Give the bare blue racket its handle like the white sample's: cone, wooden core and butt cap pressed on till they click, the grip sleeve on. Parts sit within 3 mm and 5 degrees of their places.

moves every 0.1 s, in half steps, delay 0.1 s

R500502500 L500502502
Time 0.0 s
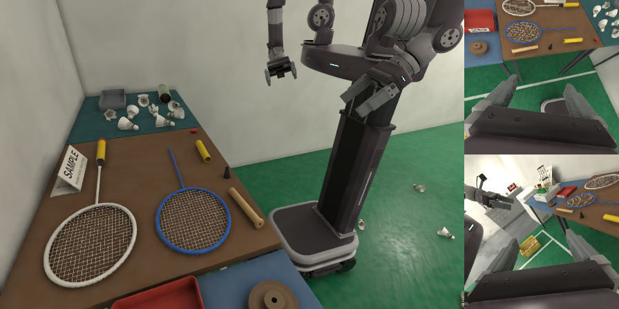C529 R548555495497530405406531513094e550470550 L578551406432573503501497600094e618442415

B503501502
B510504508
B520509515
B530514522
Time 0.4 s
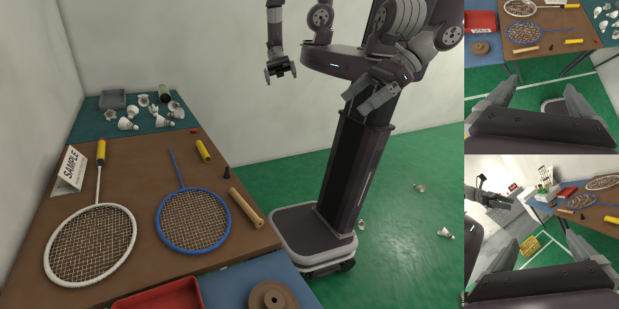C529 R546554493498529404406531511094e548470549 L578551404432573502500497600094e617442414

R493508493 B539518529
B546521536
B553525541
B558527544
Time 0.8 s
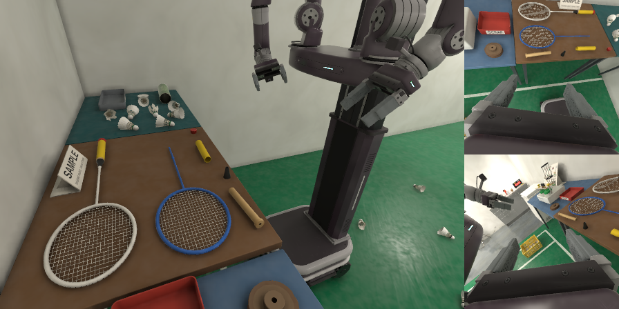C529 R533555472507529405405531503094e531471531 L572552387432573496491497599094e612442402

B561529547
B562530548
B562530548
L502510498 B560529547
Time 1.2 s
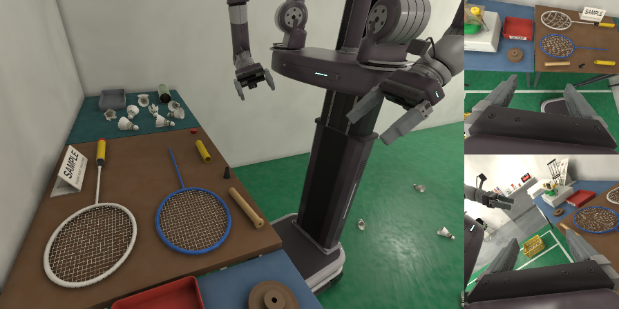C529 R515555437522530407406531488094e503470491 L567551358433573486475497597094e604442377

B557527544
B551524539
B545521535
B537517529
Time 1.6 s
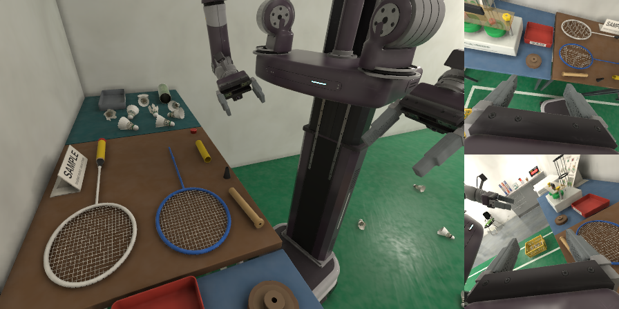C529 R506556410532530410408531478094e490471467 L566552338435573479465496594094e602442362

B528513522
B518508514
B509503506
hold
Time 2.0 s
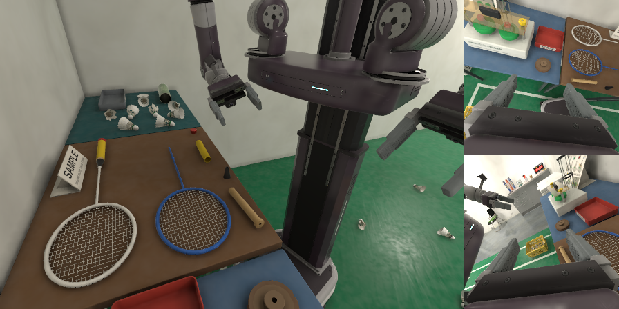C529 R503555396537530412409531473094e482470449 L567552327437573475460496591094e601442353

hold
hold
hold
hold
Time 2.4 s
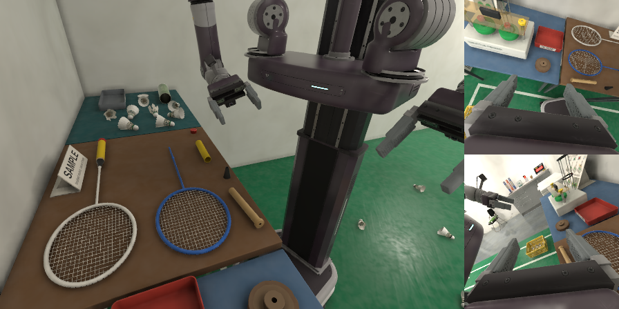C529 R503555397537529412409531473094e482470448 L567551328437573475460497591094e600442352

hold
hold
hold
R498504502 L500502502
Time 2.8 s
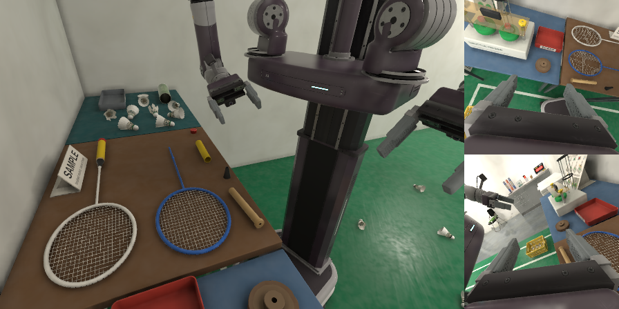C529 R503555396537530412409531473094e482470448 L567551328437573475460497592094e600442353

R490510499506506497500
R471524498513516494500
R450542501523528489500
R428556504530540482500
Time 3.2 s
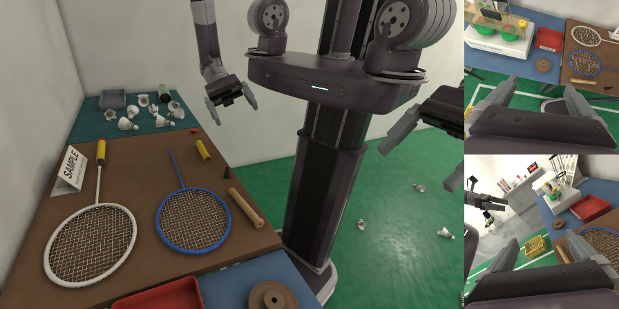C529 R499557396531534411408535482094e482469448 L567551328437573475460497591094e600441353

R407568513537554473500
R387578527544570466500
R373586547547586459500
R370588572546602451500
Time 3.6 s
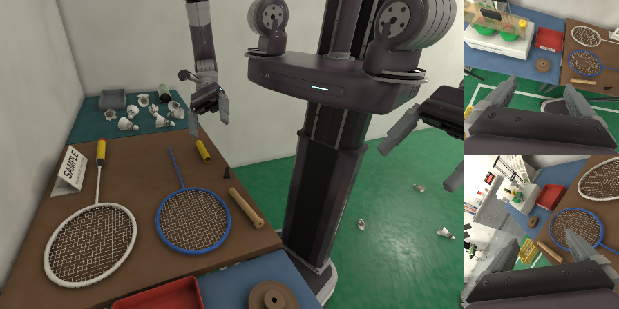C529 R478570400503555416421553532094e479470449 L567551328437573475460497592094e600441353

R374588598543618446500e493500507
R389586620538632440500e495500505
R413580637532648435500e492502503
R443570645525660434500e488500504
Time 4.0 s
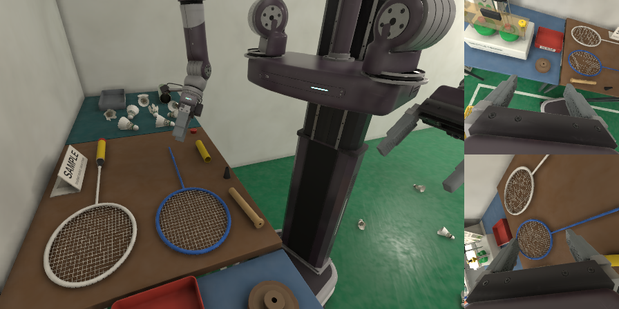C529 R453586421471581449502554584094e476471451 L567551328437573475460497591094e600441353

R479560642518668437500e488502504
R513550625512676440500e488504504
R541540597506678443500e490506503
R559528561501678445500e493508505 Le500500500
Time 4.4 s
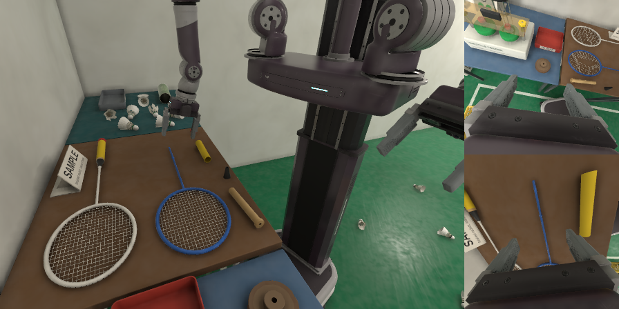C529 R451597449479597492596522517094e472472453 L567551328437573475460497592094e600441354

R566518523497674446500e489508508
R561510488493668448500e487508510 Le499500496
R555504458489658451500
R534496437487646451500
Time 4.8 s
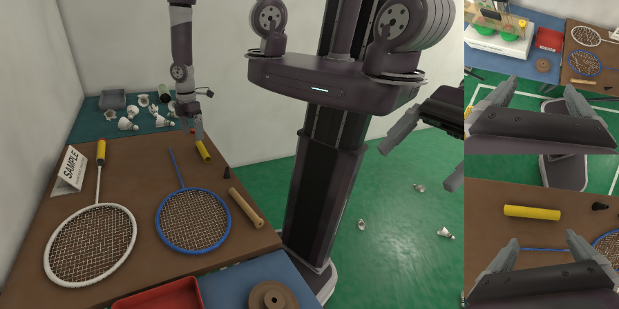C529 R463599451512599493547488413094e470474455 L567551328437573475460497592094e600441353

R512488426484632454500
R494484424482616456500
R482482430481598462500
R476482439480582468500
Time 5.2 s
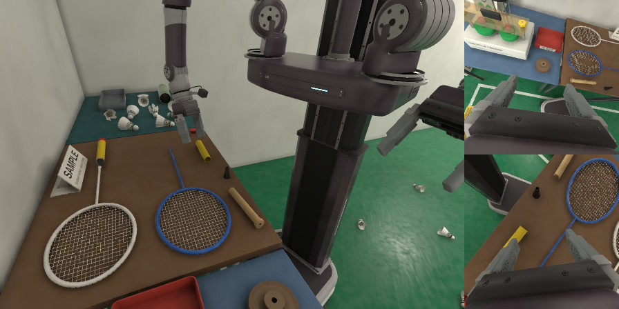C529 R464594434524589461447478418094e466476456 L567551328437573475460497592094e600441353

R473484451482564474500
R477488465485546480500
R485494478490530487500
R492502489
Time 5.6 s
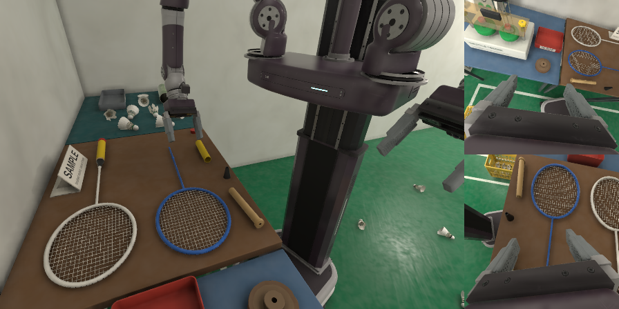C529 R460590427521581446420482443094e465477457 L567551328437573475460497592094e600441353

hold
R500508500498500500500
hold
R502508502498500500497 L500508502500500500496
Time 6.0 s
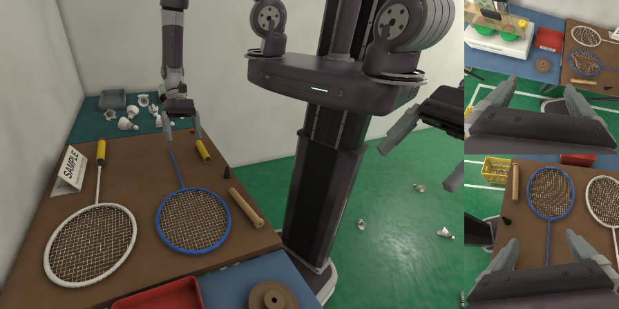C529 R459590426520580444418482446094e464477458 L567551328437573475460497592094e600441353

R504508501 L491514505500504500500
R506510503498500500491 L475522509502510502490
R515514504496498501500 L448536519504520501500
R523516507494496501486 L421550529506530503490
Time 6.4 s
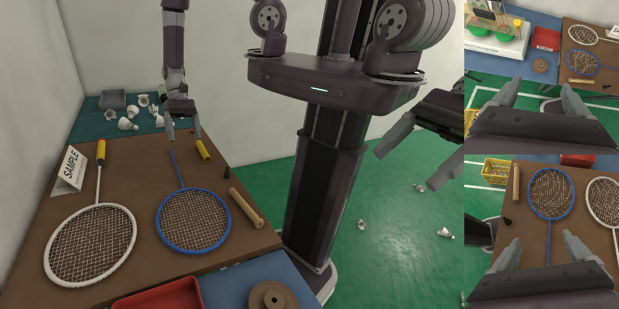C529 R460590426520580443418481446083e464477458 L563553329435573479465495593080e599442352

R532520512492496499500 L406558535509536505500
R540524515490494499487 L402560537509538505490
R548528514488494498500 L404560539509538505500
R550528513485496496492 L404560539509538505491
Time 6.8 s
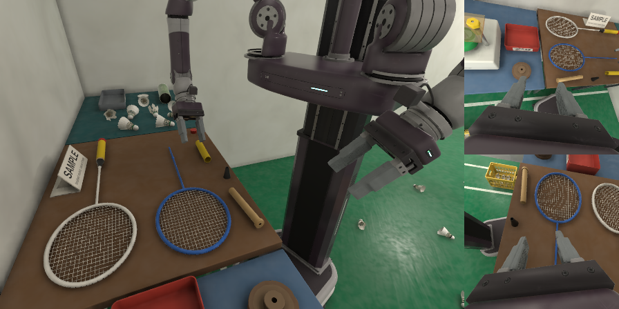C529 R467593429522576438420477444056e465481462 L544563336431572501490489599060e587452340

R550530513487498492500 L405560543509540505500
R548530510488502487497 L405558545507540505493
R543528504490506485500 L407556547504538503500
R536526501492508485500 L408556551503538504495
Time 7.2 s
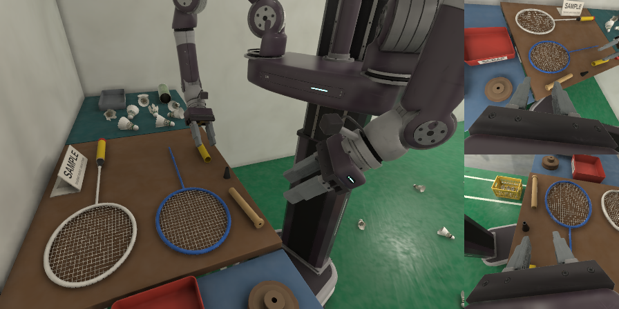C529 R478598431527567431418478447045e465489469 L524575345433570525519483597044e567465333

R530524500494508483500 L411554556501540504500
R528522498494508483500 L413552560499540504496
R526514497494508485500 L414546564496540503500
R524514497494510485500 L416542568494538503500
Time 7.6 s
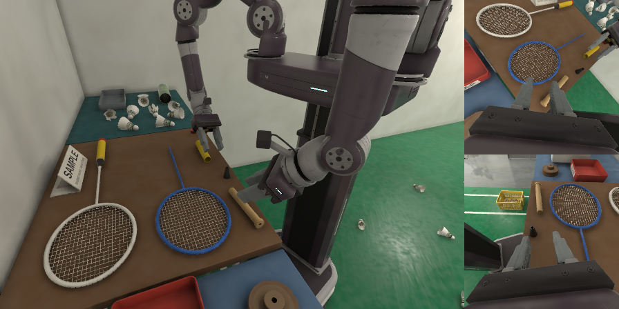C529 R484602430530560426413485453045e465498474 L504585356442569544546483587035e546477336

R524514497496510484500 L421540571492538503500
R522512497496510484500 L423538573490538503500
R520510497496508486500 L425538575488538504500
R516510498497506490500 L428536576487536506503
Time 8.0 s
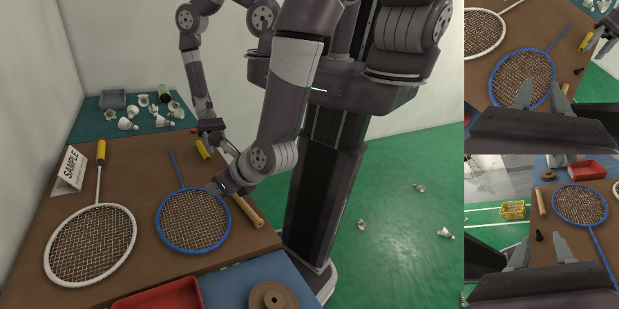C529 R488604430531553421408495460045e465506477 L485595373458572556572489569035e526488350

R514508498497504492500 L430534576485536506500
R510506499497504494500 L430532576484536504496
R508504499499502496500 L435532571486534504500
R506504499 L442528562488530504500
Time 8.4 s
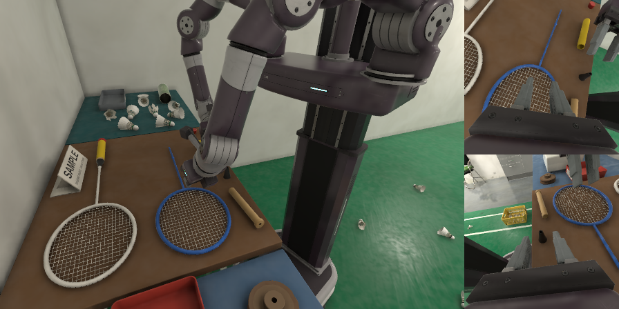C529 R490605430531550419407498463045e466508479 L472601387470576557586496551034e518494361

R504504499500500498500 L457520544490522503500
R504502499 L473512528494514503500
R504502499 L488506514
L497504504498502502500
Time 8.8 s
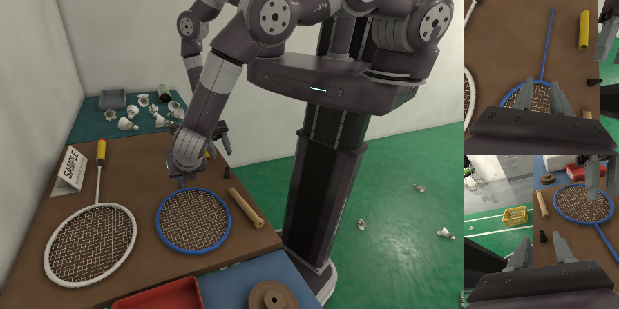C529 R491606429532550419407500463045e466509479 L463605395477579557593499537034e512502369

L498502500
hold
hold
hold
hold
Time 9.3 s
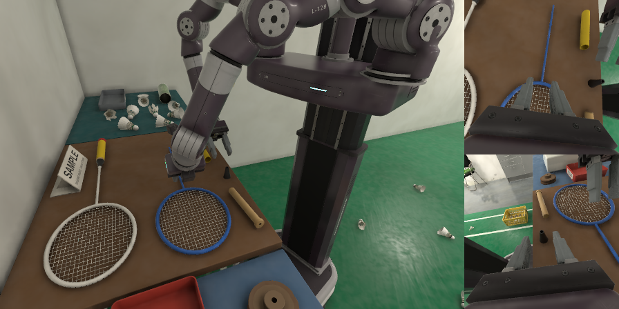C529 R491606429532550419407500463045e466509479 L463605395477579557593500537034e512502370

hold
R504502499 L504502499
R506502499 L506502499
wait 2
R505510493 L501512508
R510522483 L498524518
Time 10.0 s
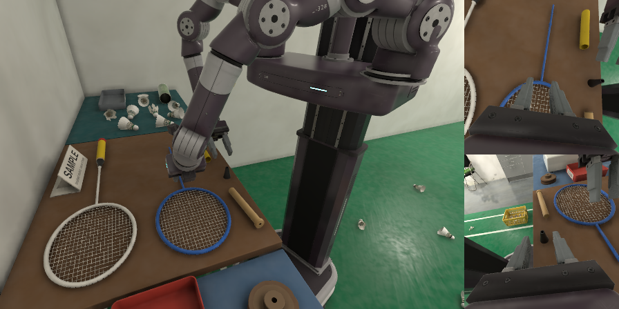C529 R491606429532550419407499463045e466509479 L463606395477579557593500537034e512502370

R516536468 L494542531502502500500
R518546457 L491554538
R519544459502502500500 L493554537
R516536468 L494544531
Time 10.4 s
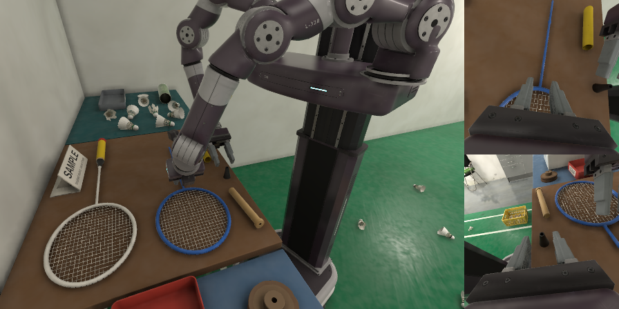C529 R494614422533549419407500462045e466519470 L461615402478579558593499536034e511513375

R511524480 L497530523
R508516487e510508485 L500518512
R505510493 L501510506
R503506496 L501506504
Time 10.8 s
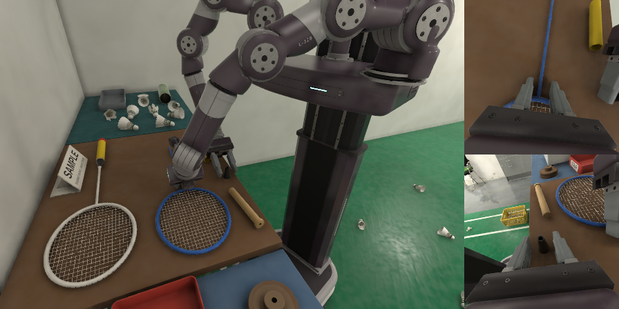C529 R496618418532550419407500463045e467522466 L461620406478579558593500536034e512518377

hold
hold
hold
R502506498500500500490 L500506500500500500483
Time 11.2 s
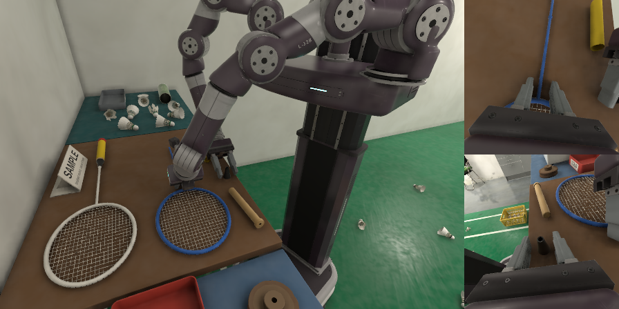C529 R496619417532550419407500463045e467522466 L460621407478579558593500536034e512519377

R502510498500500500460 L496510501500500500466
R500508498500500500463
hold
hold
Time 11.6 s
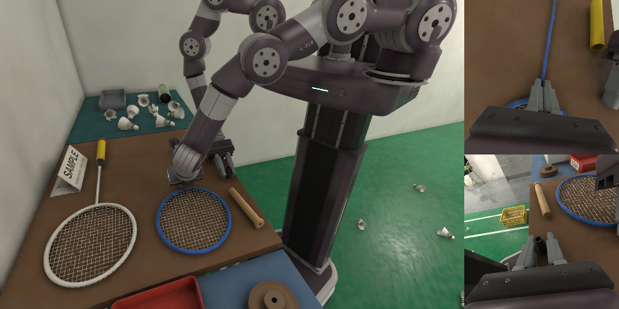C529 R496619417532550419407500463024e467523466 L460621407478579558593499536006e512519377

L500506500
R504502499 L504492499
R504490501 L504472499
R504474499 L501436492496504503500
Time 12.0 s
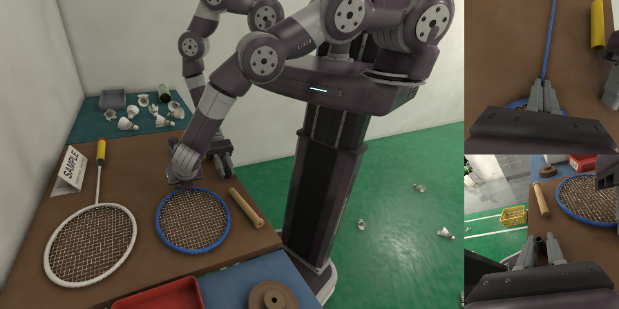C529 R495619417532550419407500463024e467523466 L460620407478579558593500537006e511519377

R504462499 L506414483491508505500
R502452500502498500500 L506416467481516509500
R504448501508494499500 L508430455475522511500
R502462502514492500500 L505438449474522516500
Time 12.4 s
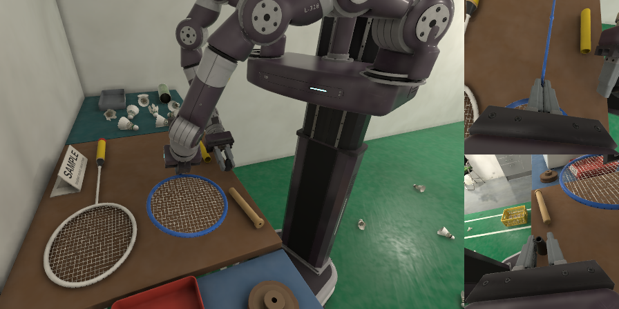C529 R495609418533553422407501462024e466511464 L460602400477583550596510527006e511497376

R502480502518490500500 L507442447472522516500
R502492502518488500500 L507442447470524516500
R502496502520488499500 L507442447470524516500
R500496502520490499500 L509442446472522516500
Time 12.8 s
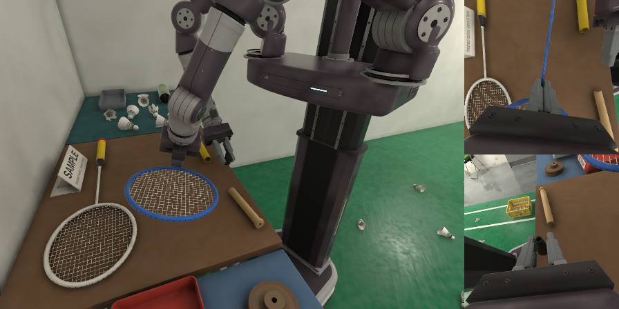C529 R495606418539563432411507456024e465502457 L461590389474589537596525507006e515482374

R500496502520490501500 L513440446472520516500
R500498502520490501500 L517438445472520518500
R498500502522490501500 L521438447472520520500
R496500501522492499500 L525438446472520520500
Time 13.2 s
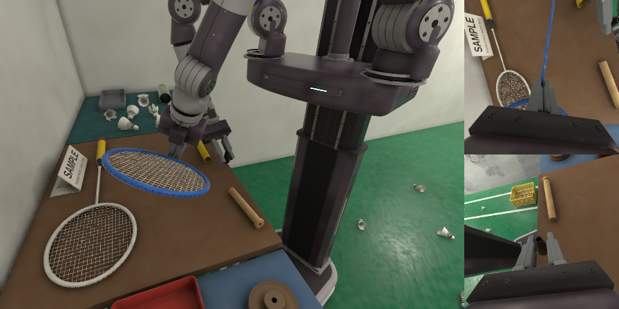C529 R495605418543572446414514451024e465495449 L464577378466591524592538487006e523468373

R494500499522494499500 L527438446472520520500
R490502497524496501500 L531436445473518522500
R487504496524496501500 L533436445473518524500
R485504494522498501500 L537436447473518524500
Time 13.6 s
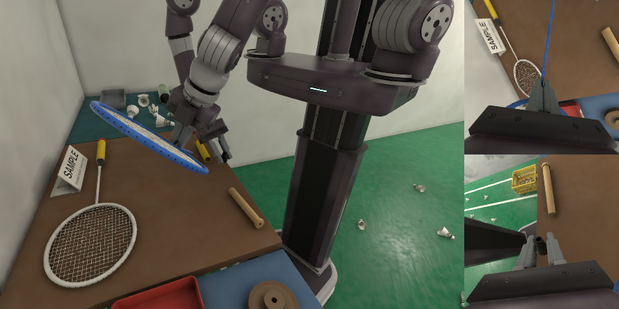C529 R493605418545579459416522451024e464491442 L468565369456589513583546469006e533460372

R485506494522500501500 L537438449475518524500
R483508492522502501500 L532448455478514519500
R483508492522502499500 L525458464482512517500
R481508492520502499500 L515474478489508510500
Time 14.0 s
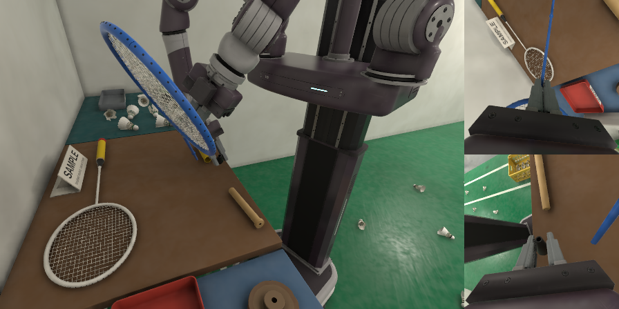C529 R489606416545585472415530456024e464488433 L475552359443582505571552452006e551456373

R485506494516500502500 L509488489495504505500
R491504495510500501500
R496504499506500499500
hold
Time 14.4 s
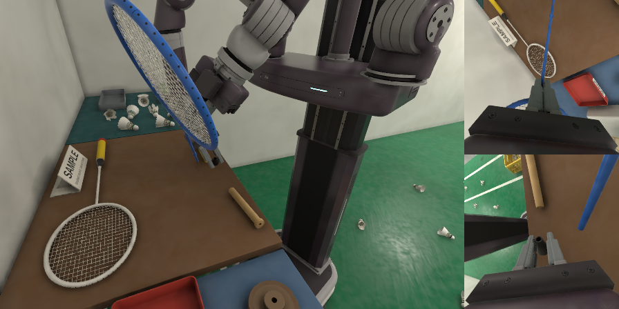C529 R486607415545587481415535460024e462488426 L476550357441580504567552448006e557455373

R500502500502500502500
hold
hold
L502500500
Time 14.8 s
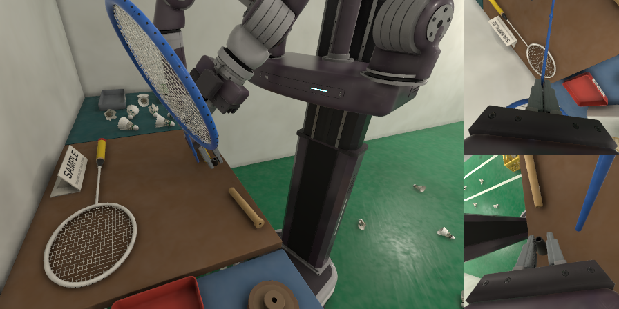C529 R486607415544588482415535460024e463488426 L476550357441580504567552448006e557455373

hold
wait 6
R487504496500502498500
R468506490502502498500
R448508485504502497500
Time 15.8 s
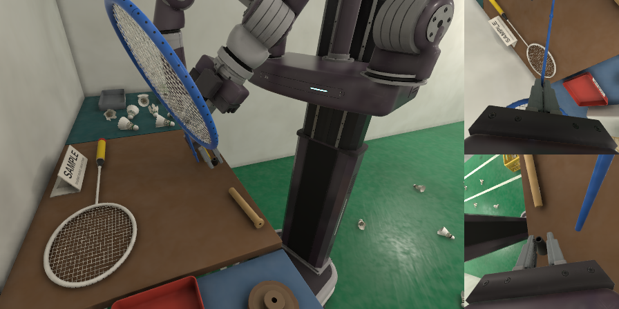C529 R484607414545587482415536461024e461488426 L476549357441580504567552448006e557455373

R439508480504502499500
R457502480502502500500
R483496482
R499494490
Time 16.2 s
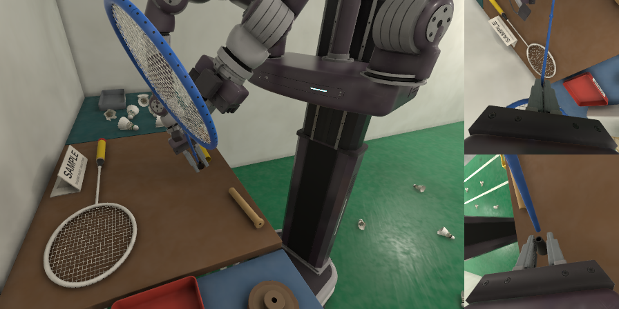C529 R474608411546587484415538462024e458490425 L476550357441580504568552448006e557455373

hold
hold
hold
hold
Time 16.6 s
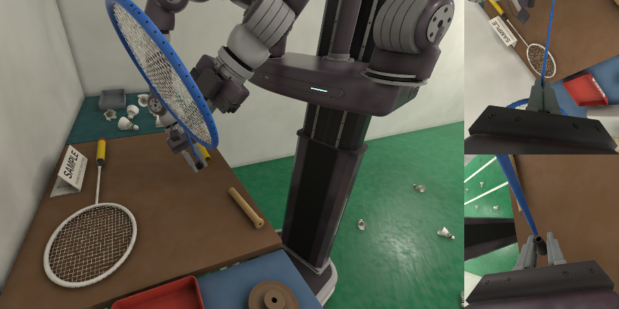C529 R473607410546587483415537462024e459489424 L476549357441580504567552448006e557455373

hold
hold
hold
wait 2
R503496494500502500500
